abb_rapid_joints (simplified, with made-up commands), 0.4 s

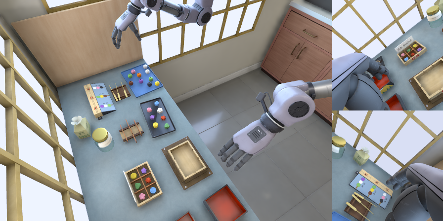R joints -5 3 126 2 -84 1, 427 -280 1121, 0 0 -100, 100 0 0, 96, tips 15 -12 123, 26 105 124, 5 106 125, -16 106 122, -40 102 103. L joints -47 55 127 8 -41 49, 309 399 1072, 0 0 -100, -100 0 0, 96, tips 15 12 123, 26 -105 124, 5 -106 125, -16 -106 122, -40 -102 103. Torso joints 705. Base. Camera 632 527 1654, -26 -53 -81, -88 47 -2
T_ROB_R: MoveAbsJ [-5.2,2.5,125.9,1.9,-83.7,1.5], v10, fine, tool0;
T_ROB_R: g_MoveTo 96.0;
T_ROB_R: Set_thumb [15.0,-12.1,123.1];
T_ROB_R: Set_index [25.9,105.4,124.4];
T_ROB_R: Set_middle [5.0,106.3,125.3];
T_ROB_R: Set_ring [-16.1,106.2,121.7];
T_ROB_R: Set_little [-39.7,102.0,103.2];
T_ROB_L: MoveAbsJ [-46.7,54.7,126.7,7.9,-40.6,48.6], v10, fine, tool0;
T_ROB_L: g_MoveTo 96.0;
T_ROB_L: Set_thumb [15.0,12.0,123.1];
T_ROB_L: Set_index [25.9,-105.4,124.4];
T_ROB_L: Set_middle [5.0,-106.2,125.3];
T_ROB_L: Set_ring [-16.1,-106.3,121.7];
T_ROB_L: Set_little [-39.7,-102.0,103.2];
Set_torso [704.8];
Set_base [0.0,0.0,0.0];

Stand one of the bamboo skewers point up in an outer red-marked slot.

T_ROB_R: MoveAbsJ [-5.4,2.4,126.0,1.8,-83.7,1.4], v100, fine, tool0;
T_ROB_L: MoveAbsJ [-47.3,55.4,126.6,7.4,-40.2,49.6], v100, fine, tool0;
Set_base [35.4,-9.8,0.0];
